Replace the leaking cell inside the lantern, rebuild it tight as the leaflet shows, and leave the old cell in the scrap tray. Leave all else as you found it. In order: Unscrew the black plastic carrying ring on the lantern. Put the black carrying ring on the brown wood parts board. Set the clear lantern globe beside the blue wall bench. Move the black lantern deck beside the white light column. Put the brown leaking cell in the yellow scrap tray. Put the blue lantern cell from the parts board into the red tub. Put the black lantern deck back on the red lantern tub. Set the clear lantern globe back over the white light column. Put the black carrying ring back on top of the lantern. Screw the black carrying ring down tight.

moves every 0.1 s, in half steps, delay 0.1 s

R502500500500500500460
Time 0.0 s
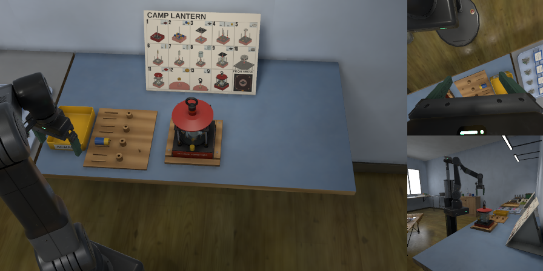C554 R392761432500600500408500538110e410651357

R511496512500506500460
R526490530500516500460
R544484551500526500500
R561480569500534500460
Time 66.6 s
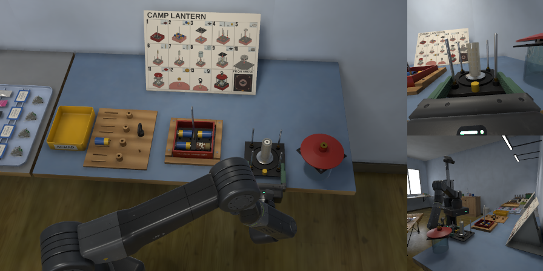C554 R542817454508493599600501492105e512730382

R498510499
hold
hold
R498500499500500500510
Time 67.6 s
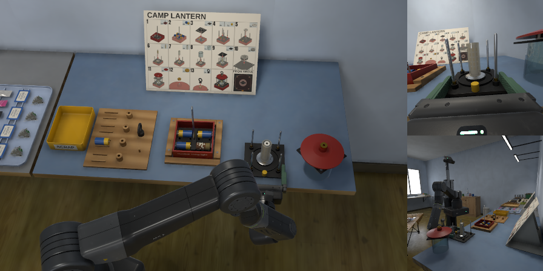C554 R542818455508493599600500492110e512732383

R496486476
R493482450
R491486426500500498500
R485486411493500487500
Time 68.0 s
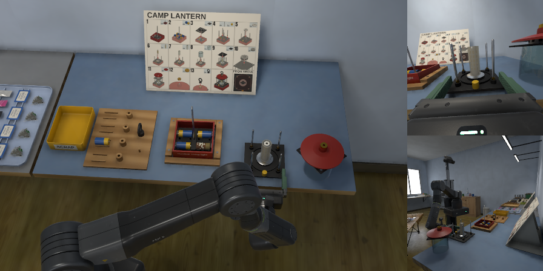C554 R542816447508493599600500492110e513730379

R482482412483498473460
R474480440470492454460
R470480473459488438460
R470480495455482429500
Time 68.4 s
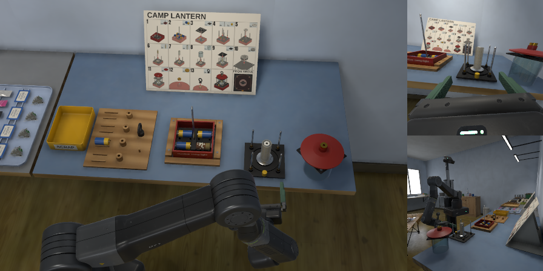C554 R538813432505507600597474497110e512720368

R469482502457476428500
R469482502458468432460
R469480502458462434468
R469478502461456436500
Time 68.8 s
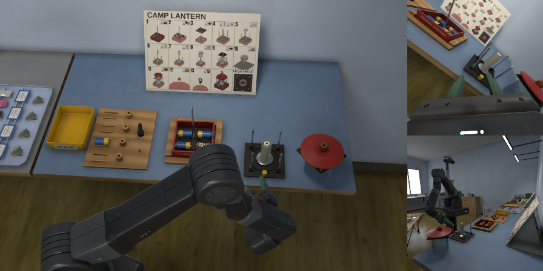C554 R532809432498537593569433528040e501701371

R469480500464452439500
R470480497465446443500
R470480497468442446500
R469480500471438450500
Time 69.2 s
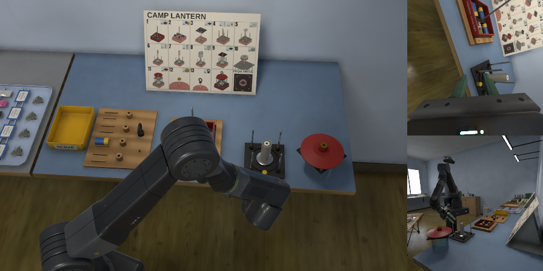C554 R525805431488563577518425564038e488687377

R469482502474434453500
R470482504478430456500
R470484504483428459500
R470488505488426460500
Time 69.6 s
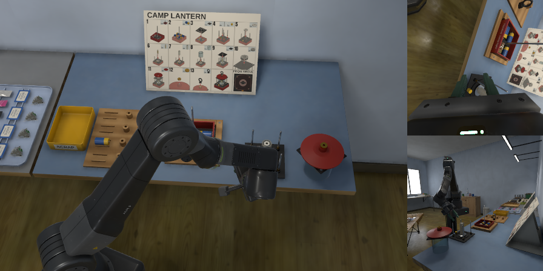C554 R519801432480581556458442570038e478679384

R473490509491424463500
R474492511493422465500
R474494513495422466500
R475496515498420469500
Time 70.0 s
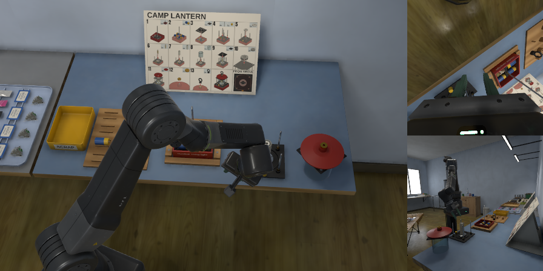C554 R515800433477589540417460540038e471676390

R475500517501420471500
R476502519501420473500
R476500519502418475500
R476500519502418477500
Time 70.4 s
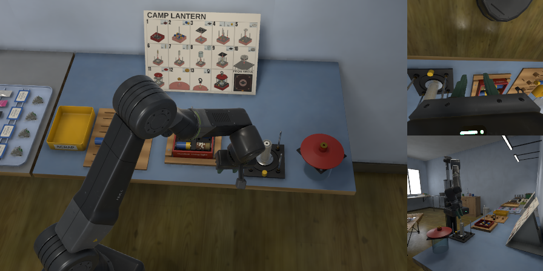C554 R510800437478594526403481485038e466676395

R476500519503418481500
R476500521504416483500
R477502522502416485500
R473504532501416489500
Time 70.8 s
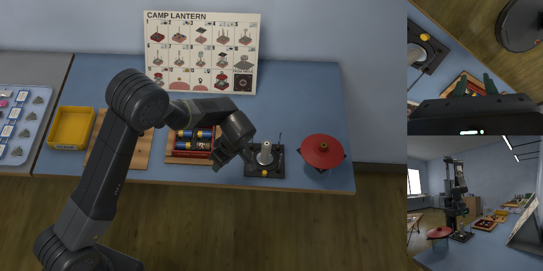C554 R505800442480597515429495430038e462676401

R470504545502420493500
R465506567504432499500
R464510584503448505500
R464512594502470510500
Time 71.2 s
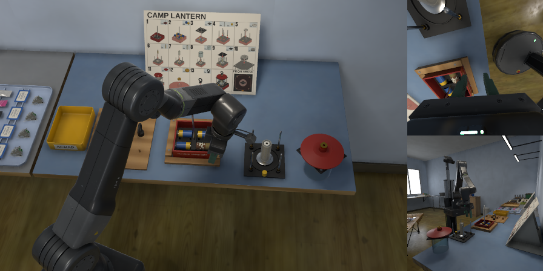C554 R498802454478598503484500401038e458679409

R466510593501490512500
R474506575501500512500
R482504552502502508500
R492502525
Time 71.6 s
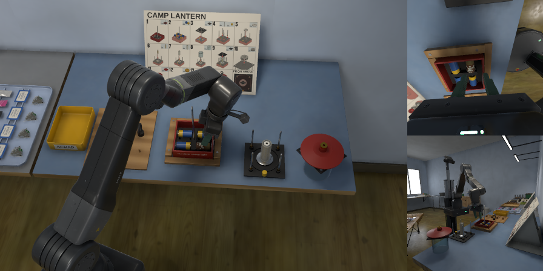C554 R492804472470595501492499400038e457688420

R496500507502500501500
hold
hold
R496520499500498500500
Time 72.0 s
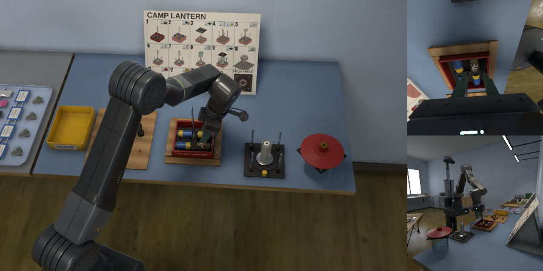C554 R492804474469595502492500400038e458690422

R494540501
R494548501500498500500
R496542499500498500500
R498538499500498500500
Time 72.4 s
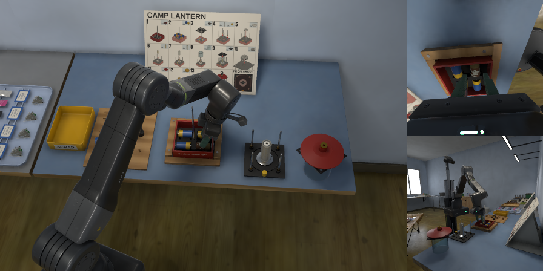C554 R491813475469595502494500400038e459694425

R498536499
R500534498
R500528498
R500516498
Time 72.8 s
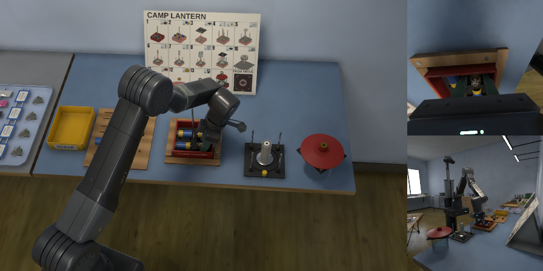C554 R491820474469595501495500400038e461698428

R498504500
hold
R498498499500500500495
hold
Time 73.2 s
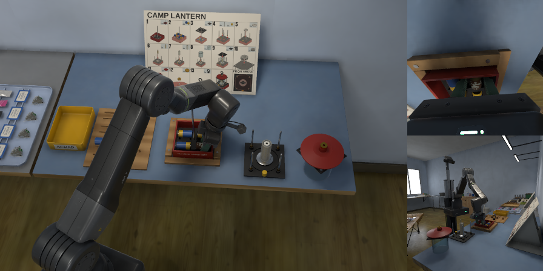C554 R491822475469595501495500400038e461700429

R500498498500500500495
R500498498500500500495
hold
hold
hold
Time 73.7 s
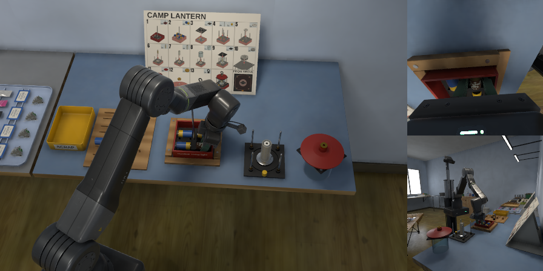C554 R491822475469595501495500400033e461700428

R498500500502500500495
hold
R500498498500500500495
hold
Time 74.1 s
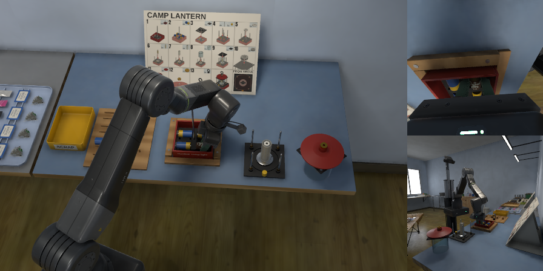C554 R491822475469595502495500400025e461700428

R500498498500500498495
R498498499500500498504
R498500500500500500500
hold
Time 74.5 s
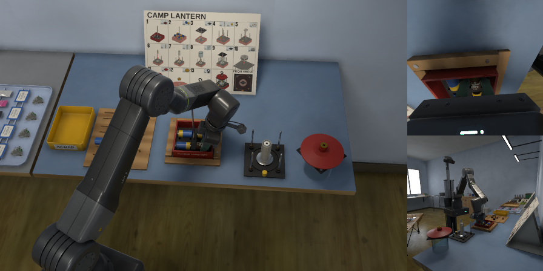C554 R491822474469595501495500400025e461700428

hold
R500482498
R500466498
R498452499
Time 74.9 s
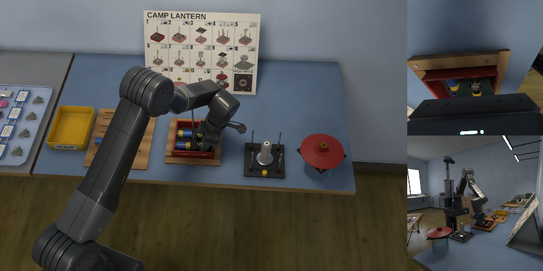C554 R491821475469595501495500400025e461699428

R498444499
R500424500
R500404500
R498392499
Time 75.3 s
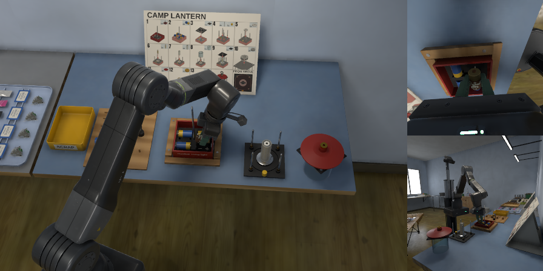C554 R491809475469595502495500400025e458692424

R498392499
R494392500
R485394500
R463404501
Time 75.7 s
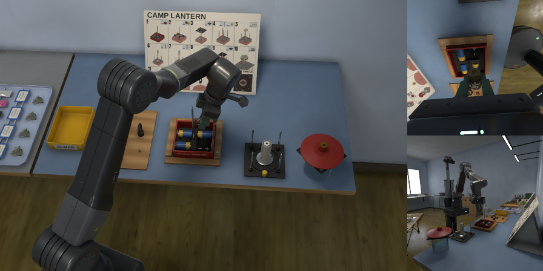C554 R491789475469595502495500400025e453682416

R437420504
R413448506
R398476505
R392498507
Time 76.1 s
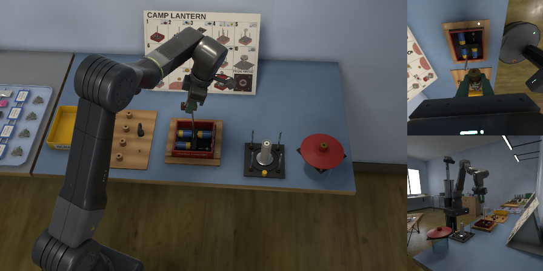C554 R478769476469595502495500400025e443672410

R393508511
R394516513
R394522515
R397524516500502500500
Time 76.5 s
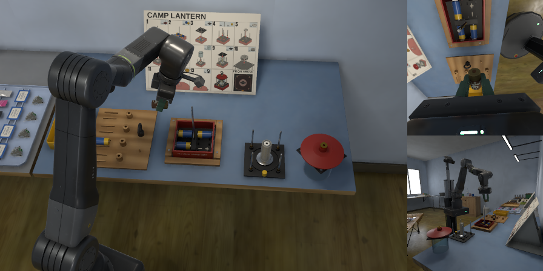C554 R455771478469595501495500400025e432668408

R399528516
R399530516
R399532518
R399534518500502502500
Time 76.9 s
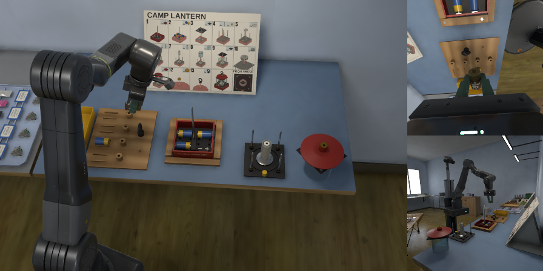C554 R433777482470595501494500400025e422668410

R399534518
R401534517
R402534519502502500500
R402534519
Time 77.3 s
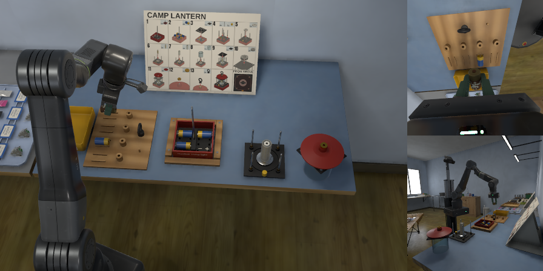C554 R412785486469595501493499400025e413670414

R399534518
R401532517500502502500
R401532517
R404532518
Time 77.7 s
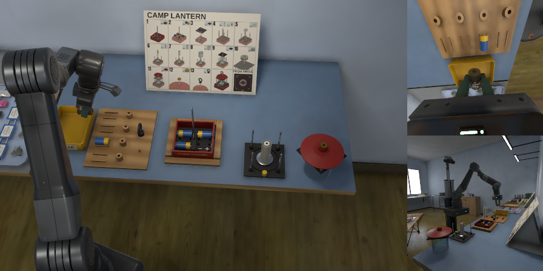C554 R393792490470595502492500400025e402675419

R407532517
R427524513
R451516509
R476506502500502500500
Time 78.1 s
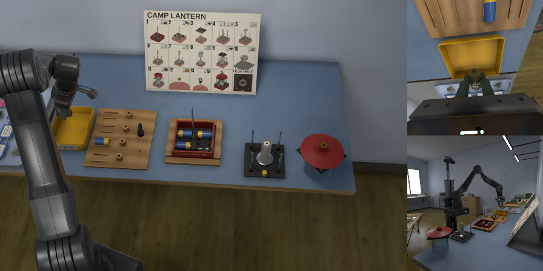C554 R371799494469595502491500400025e392680424

hold
hold
hold
hold
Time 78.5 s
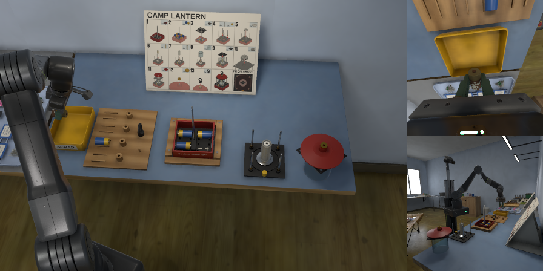C554 R367801495470595503490500400025e390681425

hold
R503498497
hold
R503498497
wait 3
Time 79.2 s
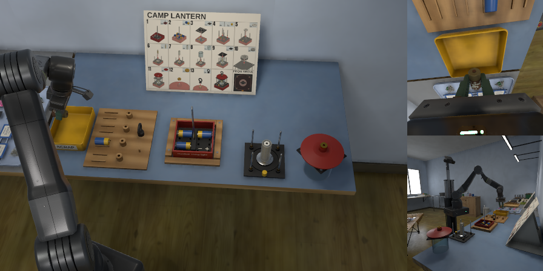C554 R368801495470595503490500400025e390681425

R512518497
R522542498
R527564499
R524574498
R516566496
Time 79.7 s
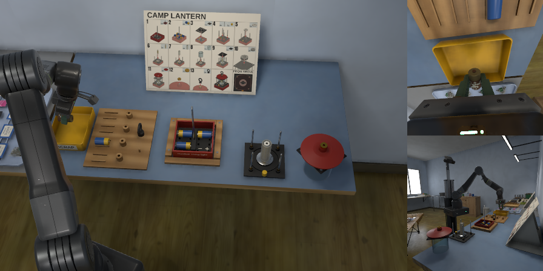C554 R371809495469595502490499400025e391685429

R505548497
R501530498
R501520498
R501510498
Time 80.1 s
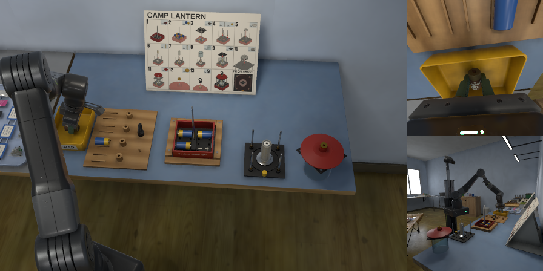C554 R373820495470595502490499400025e391692435

hold
hold
R500498498500500500515
hold
hold
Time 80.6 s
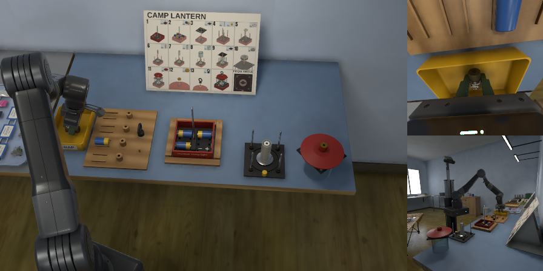C554 R373822495469595502490499400025e391693435

R501498498
hold
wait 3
R501476498
R501450498
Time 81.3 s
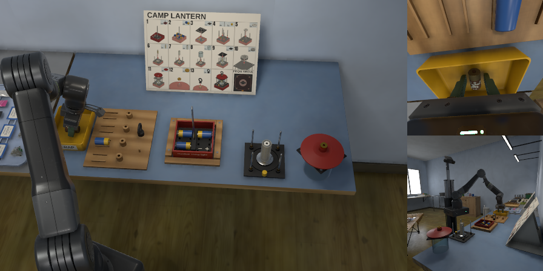C554 R373822495469595502491499400040e391693435

R505422497
R513412493500500500496
R541428481
R568458468
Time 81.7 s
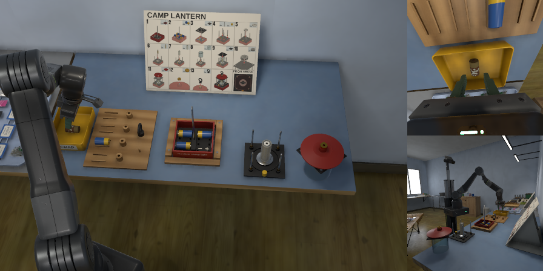C554 R374808494469595503490500400040e393684428

R585486462500502500500
R589502461
R589510461
R585510462
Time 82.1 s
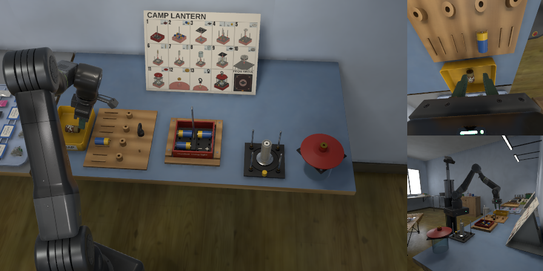C554 R389803488469595503490500401036e402678423

R568508466500502500500
R545506476
R524502488
hold
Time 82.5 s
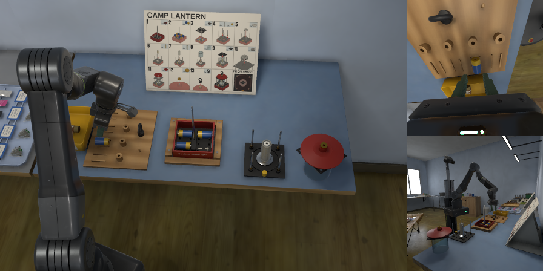C554 R405805481469595503489500401036e410676422

hold
hold
hold
R489522499500496500500
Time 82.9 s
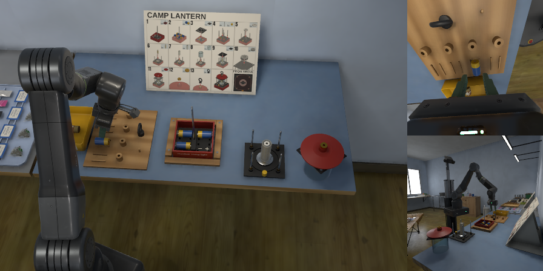C554 R406805480469595503489500401036e411676422

R479544497500494500500
R481550497500494500500
R489542497
R495538497
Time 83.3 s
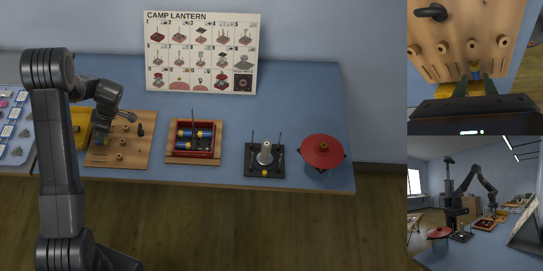C554 R403814480469595502492500400036e409680427

R498532499
R500518498
hold
hold
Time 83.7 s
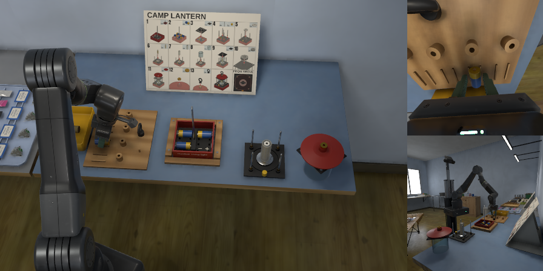C554 R402820480469595502492500400036e408685431

R501498498502500500495
hold
R501498498500500500495
hold
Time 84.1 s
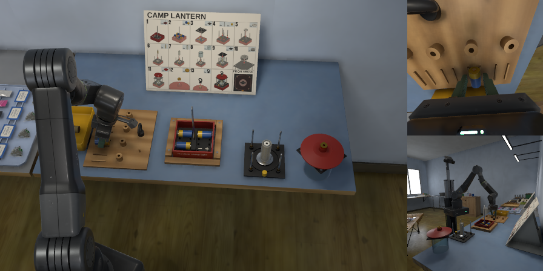C554 R402820480469595503492500400036e408684431

hold
R500498498500500500495
hold
R501498498500500500495
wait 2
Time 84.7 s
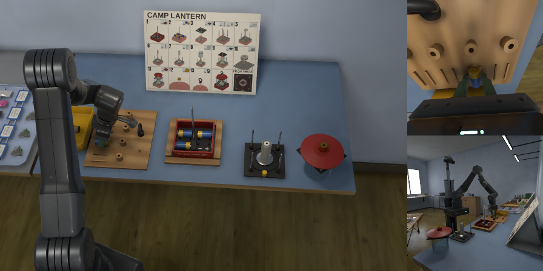C554 R402820480469595502492500400031e408684431

R500498500500500500495
hold
R500498498500500500495
R500500498502500500504
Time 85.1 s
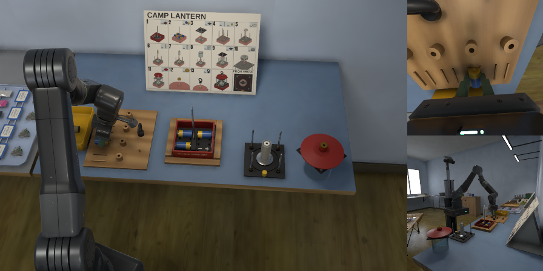C554 R403820480470595502492499400025e408685431

hold
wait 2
R501498498
R501486498
R501462498
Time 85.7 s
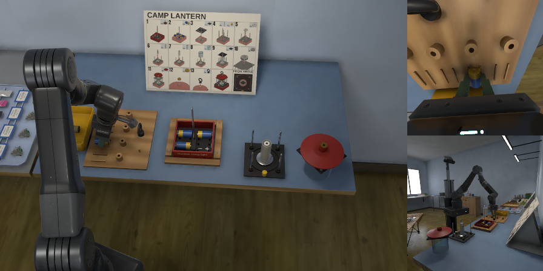C554 R403819480470595502492500400025e408684431

R501442498
R506430499
R522428496
R542430495
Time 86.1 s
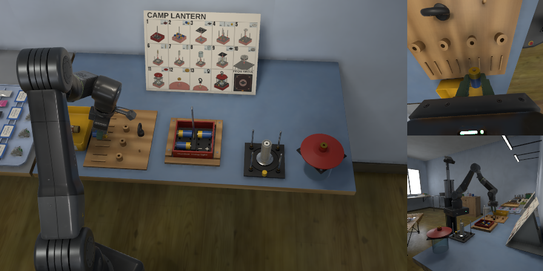C554 R403807480470595503492500400025e408678424

R563434494
R579436494
R589438492
R591438491
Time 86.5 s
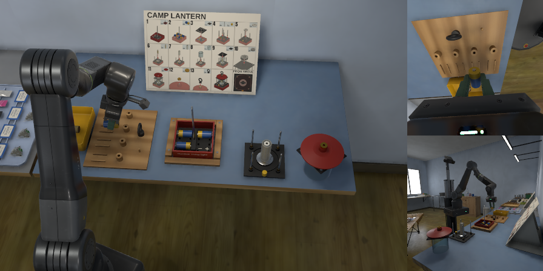C554 R418793479470595503492500400025e415671416

R589440494
R591440493
R591442493
R593444493
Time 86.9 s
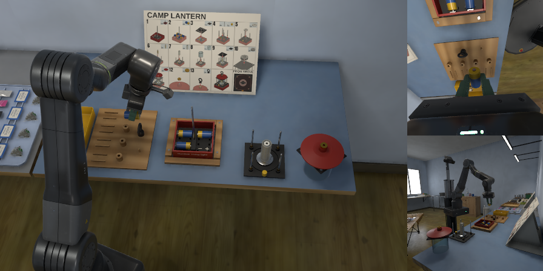C554 R435782478470595503492500400025e424668410

R595450492
R596456490
R599464491
R603470490
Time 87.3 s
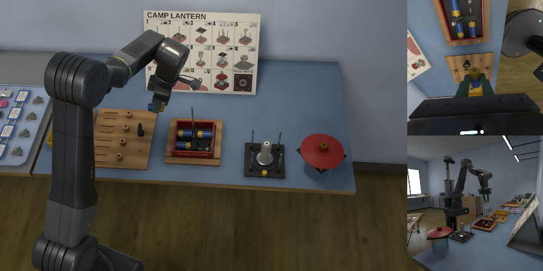C554 R458770477469595503492500400025e432668407

R605482490
R605498490
R597522492
R582550491
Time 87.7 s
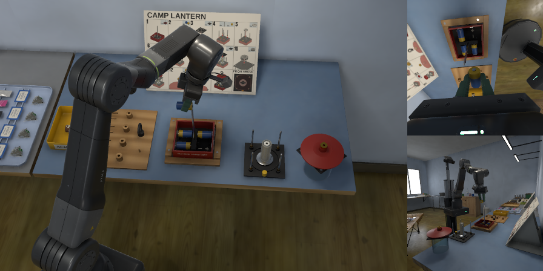C554 R481768475469595503492500400025e443672409

R558576493500500500500
R532594496
R512602499
R501604498
